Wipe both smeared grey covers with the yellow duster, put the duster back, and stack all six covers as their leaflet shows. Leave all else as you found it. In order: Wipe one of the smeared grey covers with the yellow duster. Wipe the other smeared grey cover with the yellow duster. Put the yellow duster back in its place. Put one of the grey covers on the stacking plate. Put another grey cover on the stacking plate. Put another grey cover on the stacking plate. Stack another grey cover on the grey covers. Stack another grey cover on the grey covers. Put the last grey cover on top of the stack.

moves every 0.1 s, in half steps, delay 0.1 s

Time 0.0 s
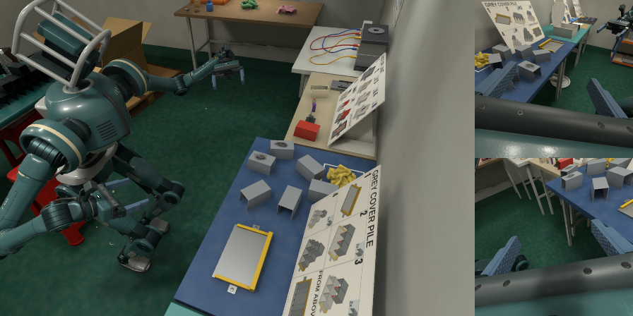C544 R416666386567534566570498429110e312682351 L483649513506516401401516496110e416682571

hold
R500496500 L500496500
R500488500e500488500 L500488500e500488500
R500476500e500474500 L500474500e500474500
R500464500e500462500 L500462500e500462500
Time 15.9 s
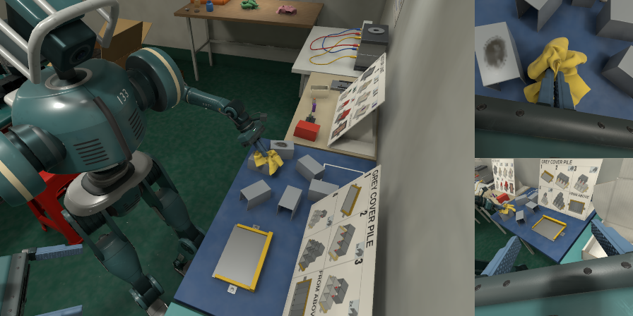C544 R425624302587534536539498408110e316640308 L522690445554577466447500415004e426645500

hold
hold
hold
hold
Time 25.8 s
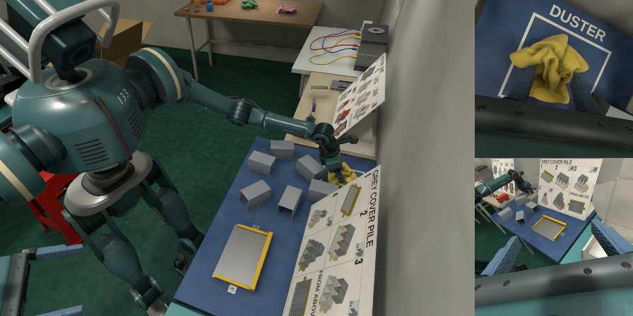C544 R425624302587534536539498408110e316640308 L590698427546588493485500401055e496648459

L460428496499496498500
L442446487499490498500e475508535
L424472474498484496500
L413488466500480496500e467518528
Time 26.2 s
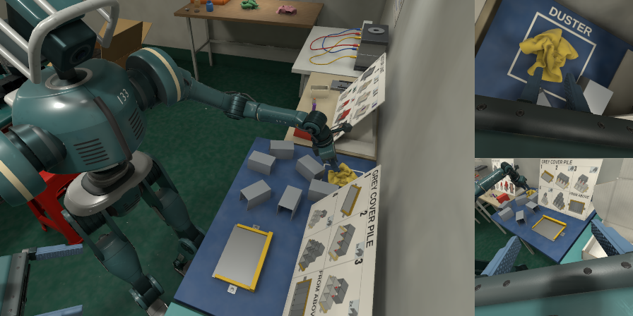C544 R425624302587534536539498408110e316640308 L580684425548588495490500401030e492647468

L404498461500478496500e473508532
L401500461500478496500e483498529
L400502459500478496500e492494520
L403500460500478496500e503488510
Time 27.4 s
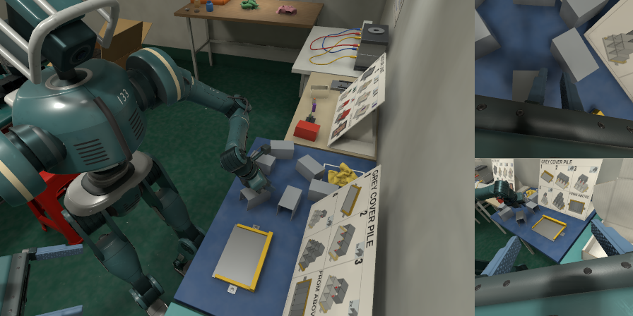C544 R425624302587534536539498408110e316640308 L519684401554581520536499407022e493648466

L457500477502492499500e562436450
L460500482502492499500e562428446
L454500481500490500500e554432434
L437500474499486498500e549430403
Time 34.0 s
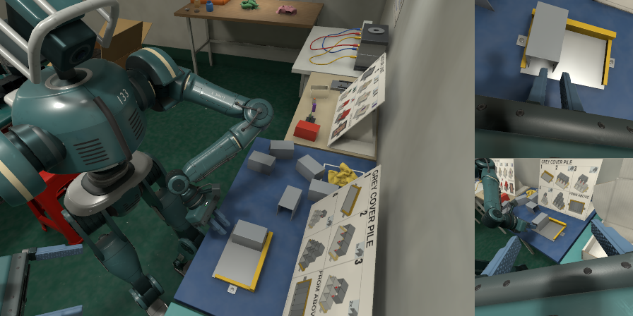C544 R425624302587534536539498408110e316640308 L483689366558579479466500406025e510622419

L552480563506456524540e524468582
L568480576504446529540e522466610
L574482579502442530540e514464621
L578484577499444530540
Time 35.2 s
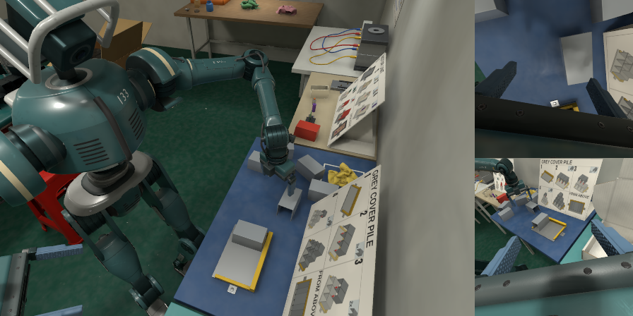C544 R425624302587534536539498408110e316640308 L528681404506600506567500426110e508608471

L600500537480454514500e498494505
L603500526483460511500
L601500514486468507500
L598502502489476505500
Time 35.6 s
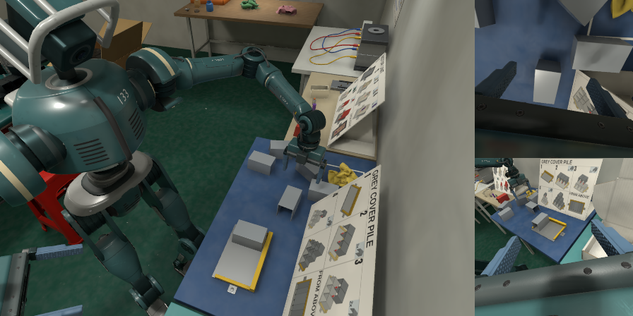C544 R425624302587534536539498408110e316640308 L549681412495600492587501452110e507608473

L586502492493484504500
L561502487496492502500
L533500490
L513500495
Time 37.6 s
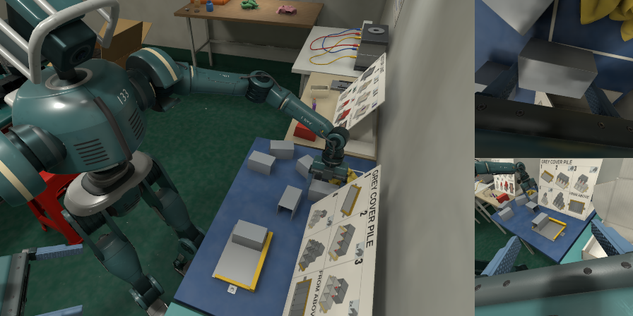C544 R425624302587534536539498408110e316640308 L567697405492598479592500462095e512619454

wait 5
L501500497
hold
hold
hold
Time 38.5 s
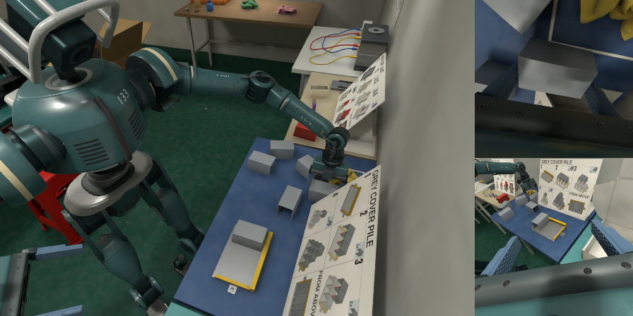C544 R425624302587534536539498408110e316640308 L567697405492598480592500462094e512619453

L500486500
L500468500
L500438500
L496414500
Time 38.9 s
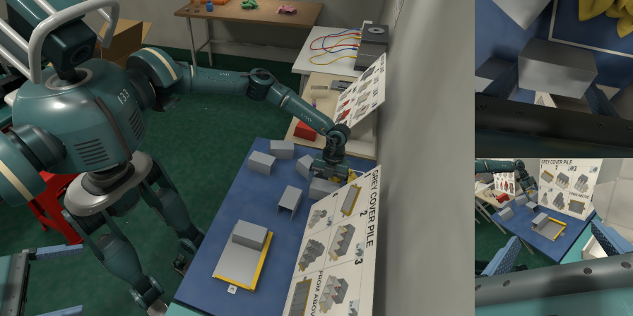C544 R425624302587534536539498408110e316640308 L567693405492598480592500462094e512618455

L479402508
L458402515500502500500
L440408519500506500500
L429414520499508503500
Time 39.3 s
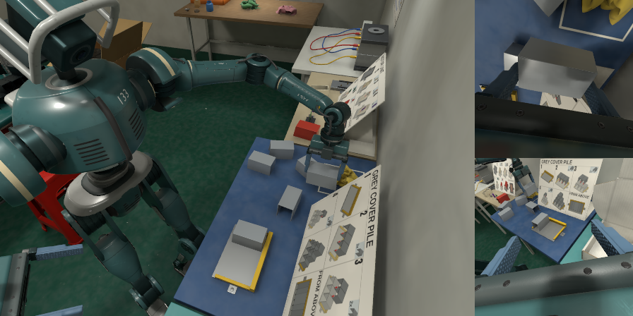C544 R425624302587534536539498408110e316640308 L561673407493598480592499461094e510609465

L421422516499516503500
L412432509501528502500
L408458491501548502500
L407484476501564502500e498488505
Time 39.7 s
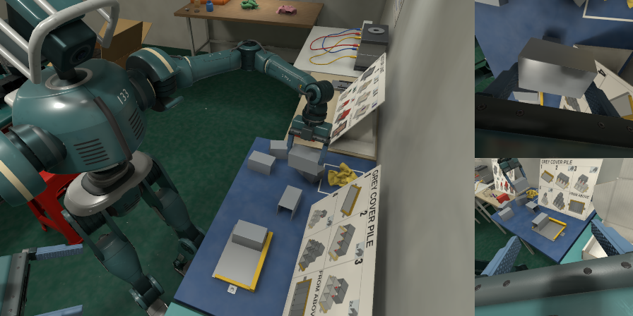C544 R425624302587534536539498408110e316640308 L544657409489598481585499447094e505603478

L414508463501576502500
L426524457499580503500
L432532454499580503500
L434534455501580502500
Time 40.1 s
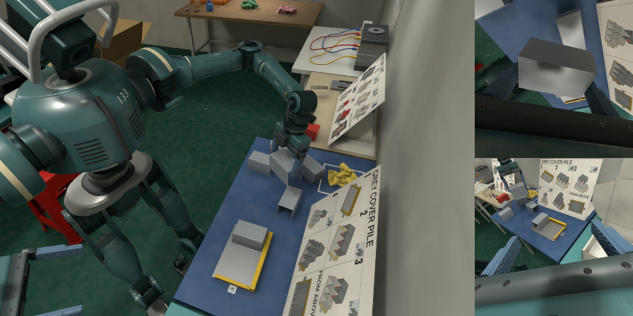C544 R425624302587534536539498408110e316640308 L527660402480598490544500410094e506602476

L434534455500580500500
L434534455498578501500
L436532454498578501500
L441532454500578500500
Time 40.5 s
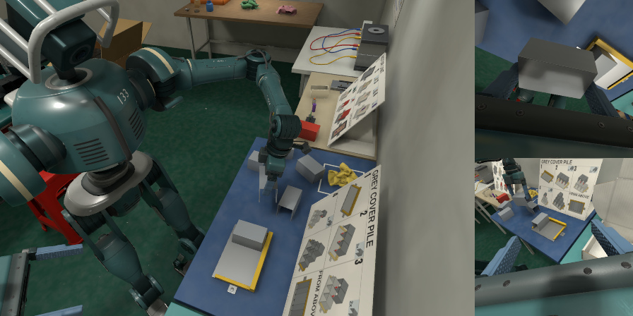C544 R425624302587534536539498408110e316640308 L513667392478597502487500401094e511606465

L448530450500580500500
L455526447500580500500e515508418
L463522445500578500500
L473516442500578500500
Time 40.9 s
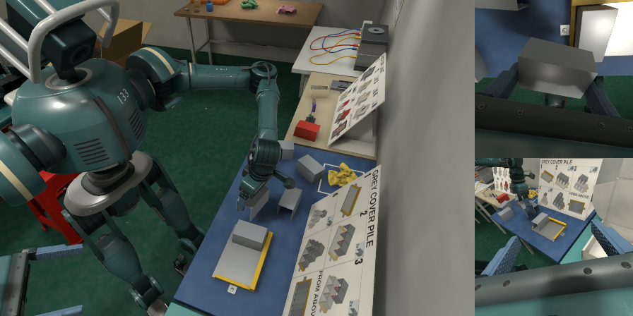C544 R425624302587534536539498408110e316640308 L502673381483597515434500424094e514609450

L480514438500580500500
L485512436500580500500
L489510434497580499500
L492510432497578499500
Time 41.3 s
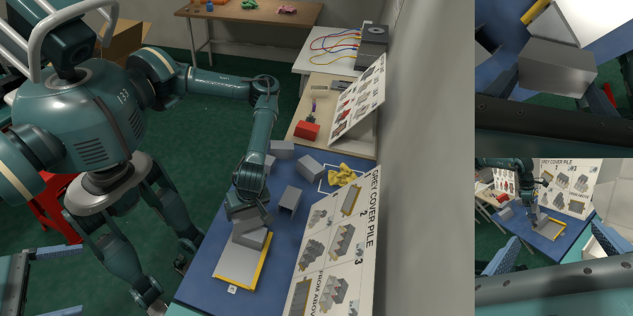C544 R425624302587534536539498408110e316640308 L498676368494597522404500474094e514611431

L494510436500574500500
L493508443500568500500
L493506456500552500500
L497504472500532500500
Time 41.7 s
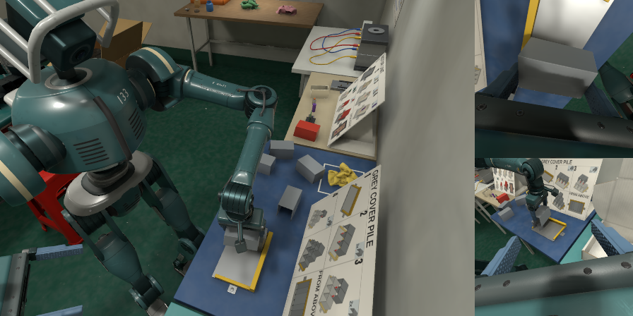C544 R425624302587534536539498408110e316640308 L497678356505597522403500525094e511611416

L500502487499514498500
hold
hold
hold
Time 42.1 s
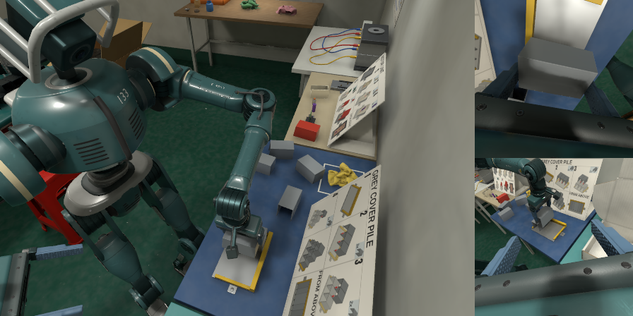C544 R425624302587534536539498408110e316640308 L497678353508597521406501535094e510611413

L498510501499500503500
L498526501
L500546500500502500500
L500560500500502500500
L501558502
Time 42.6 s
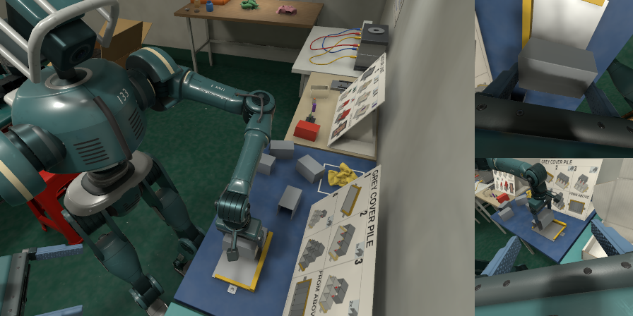C544 R425624302587534536539498408110e316640308 L497684353507598521406500535094e510614412

L504546503
L505532502
L507524501
L505514502
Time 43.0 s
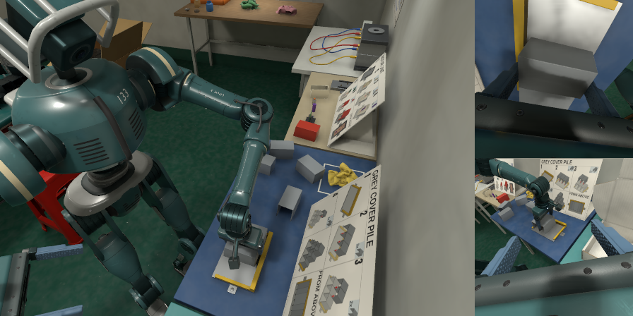C544 R425624302587534536539498408110e316640308 L497694353507598521406499535094e508619412

hold
hold
L500502500500500500516
hold
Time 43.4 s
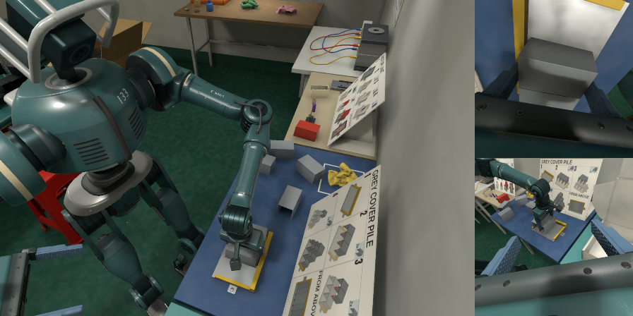C544 R425624302587534536539498408110e316640308 L498696353507598520406500535094e508619412

hold
L500498500
L499492498
L498478496
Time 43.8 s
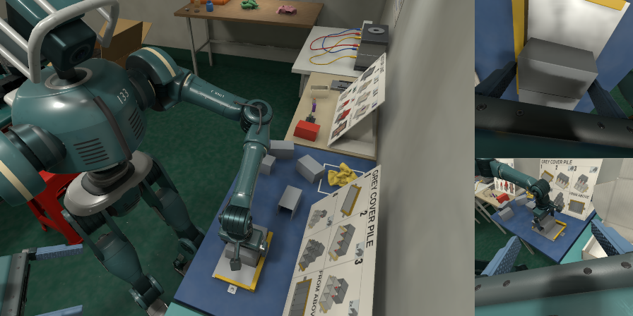C544 R425624302587534536539498408110e316640308 L498696354507598520406500535110e508619412

L497458495498500501460
L499436494496496502460
L507430510490486503460
L518440540480472506460
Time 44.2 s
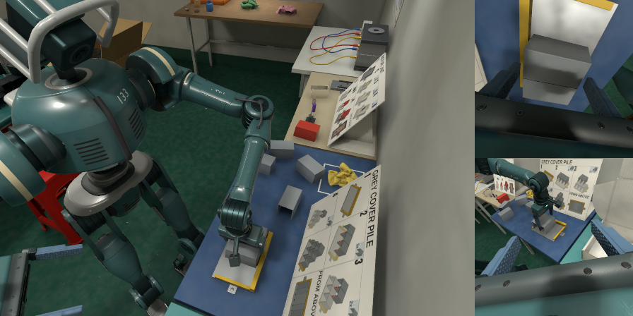C544 R425624302587534536539498408110e316640308 L498687352507598519406500534095e510616413

L530452568471460508460
L537460582463454507460
L542462586461450502460
L545460589462448499463e482478671
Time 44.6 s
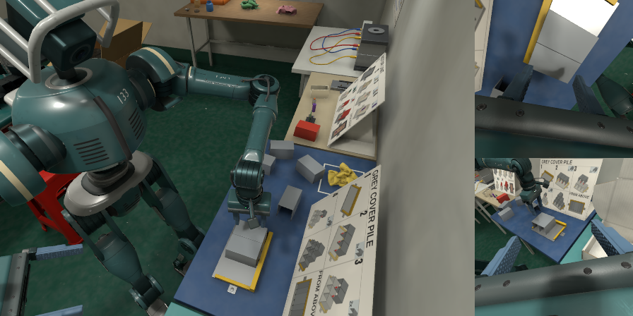C544 R425624302587534536539498408110e316640308 L503676365500600500400500509059e515611438

L548458590460448496500
L549458592460450491500
L550460594462450488500
L553456594463448485500
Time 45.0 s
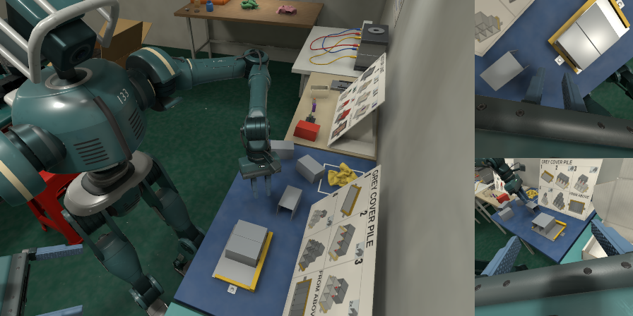C544 R425624302587534536539498408110e316640308 L512668383508595471404500472023e507607473

L553456594466448481500
L554456596469448478500
L553456594471450474500
L552456593473454473500e401474566
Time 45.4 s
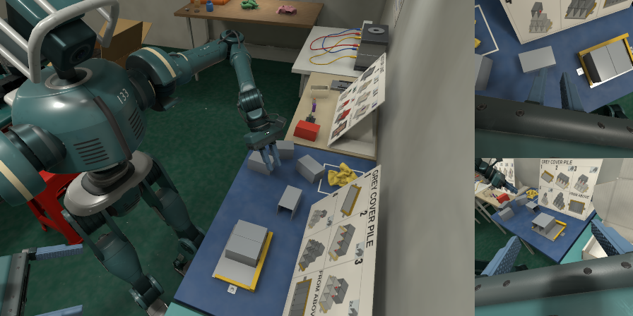C544 R425624302587534536539498408110e316640308 L523658403535583456422500438022e487600499

L542464577479462477500
L529476553487472484500
L515488530493484490500
hold
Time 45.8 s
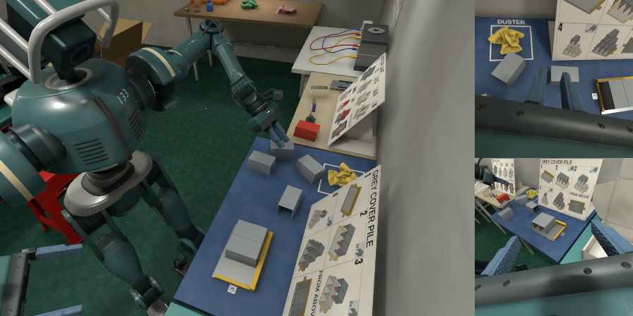C544 R425624302587534536539498408110e316640308 L532651419559569458442500418022e470596509

hold
hold
B499500500
B492498503
B478495509
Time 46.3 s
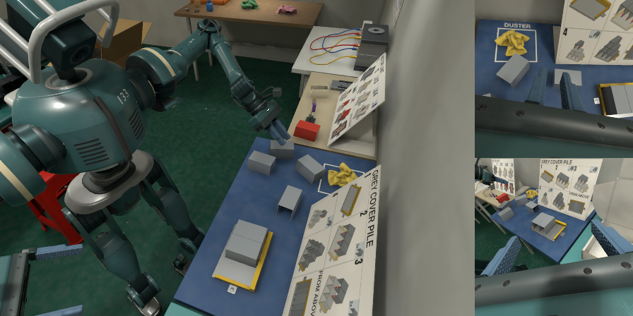C544 R425624302587534536539498408110e316640308 L532650421562567459445499417022e468596510

B462492515
B451490519
B445488520
B445488521
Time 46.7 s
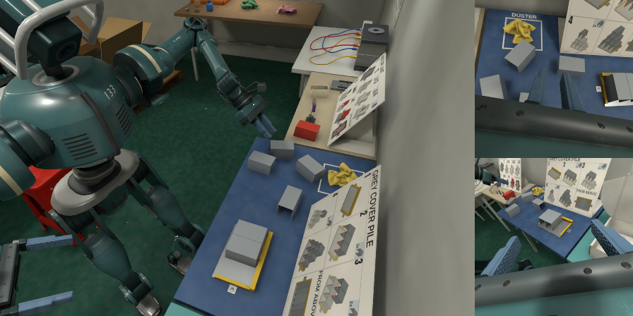C544 R416624309585534539542498409110e307640311 L519650432563567461448499415022e452596518

B450489519
B461492515
B476495509
hold
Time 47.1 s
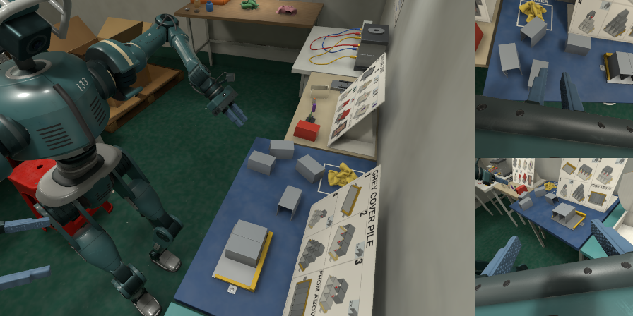C544 R401624319583534544547498412110e292640315 L496650447566567464453500412022e425596530

hold
hold
hold
hold
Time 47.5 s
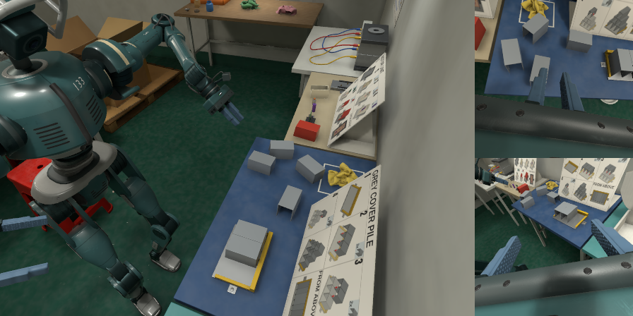C544 R400624320583534544548498412110e291640315 L495650448565567465453499412022e422596531

hold
hold
R500502500 L500502500
R500510500e500510500 L500510500e500510500
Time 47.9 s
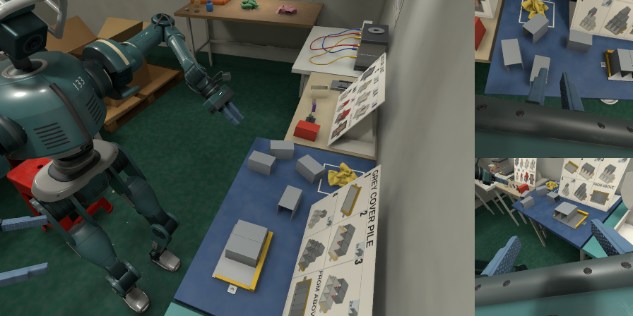C544 R400624320583534544548498412110e291640315 L495650448566567465453500412022e422596531

R500522500e500524500 L500522500e500524500
R500536500e500536500 L500536500e500536500
R500546500e499544503 L500548500e502542499
R500554500e498548505 L500554500e504544499
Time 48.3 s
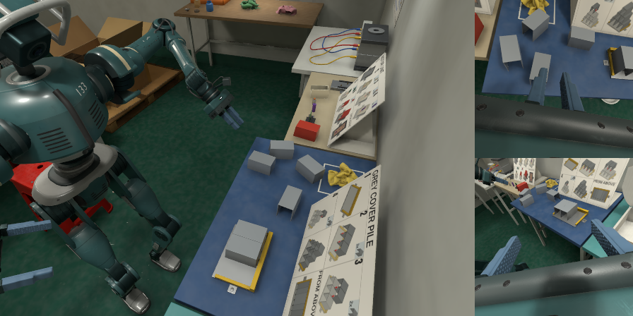C544 R400630320583534544548498412110e291645315 L495656448566567465453500412022e422600531

R500550500e499546503 L500548500e502544499
R500546500e500544500 L500546500e500544500
R500544500e500544500 L500544500e500546500
R500542500e500542500 L500542500e500544500
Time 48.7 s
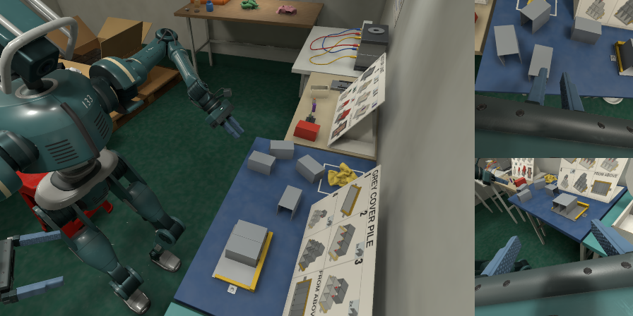C544 R400640320583534544548498412110e290654316 L495667448566567465453500412022e423609531

R500540500e500540500 L500540500e500540500
R500542500e500540500 L500542500e500540500
R500542500e500542500 L500542500e500542500
R500540500e500542500 L500540500e500542500
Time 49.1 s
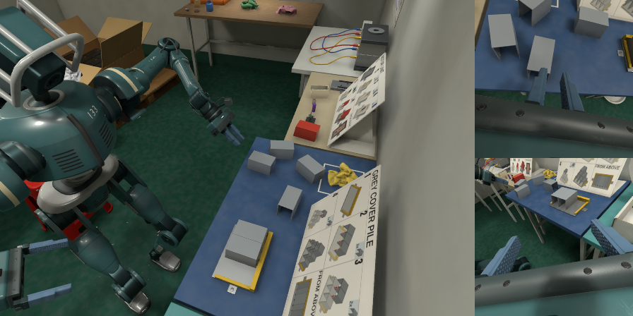C544 R400649320583534544548498412110e290663316 L495676448566567465453499412022e423618531

R500538500e500540500 L500538500e500540500
R500534500e500536496 L500534500e498538501
R500522500e502530493 L500522500e496534501
hold
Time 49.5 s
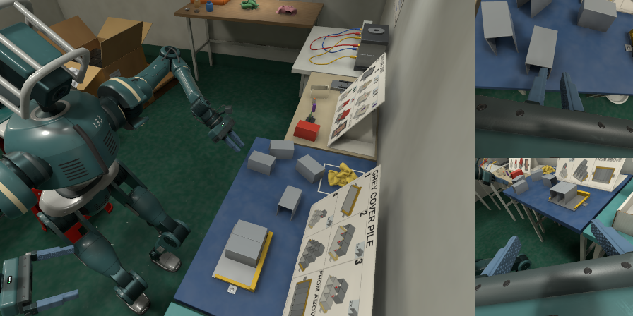C544 R400657320583534544548498412110e290672316 L495683448566567465453499412022e423627531

hold
hold
hold
hold
L502510499
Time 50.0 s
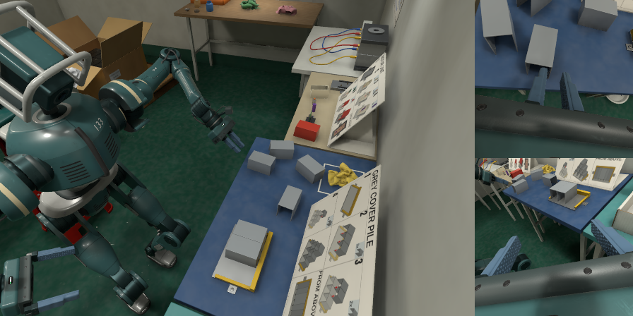C544 R400657320583534544548498412110e291674315 L495684448566567465453500412022e422629531

L504522499
L509540496500498500500
L515554494500496500500
L520554490
